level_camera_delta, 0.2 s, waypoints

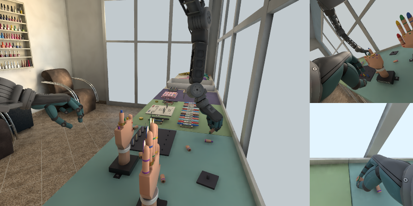R 313 378 856, 15 96 23, 69 7 -72, 5, tips 15 32 124, 16 60 125, 7 44 72, -10 40 64. L -269 240 574, 44 87 22, -75 49 -44, 22, tips 15 -29 124, 24 -66 125, 6 -66 125, -10 -40 66. Camera 425, 1 28 96, 100 -2 0

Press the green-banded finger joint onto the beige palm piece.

R455466477503514519495t501512496i502490496m500500497r500500497 L549479530498499492498t500498500i499502500m500503500r500500500
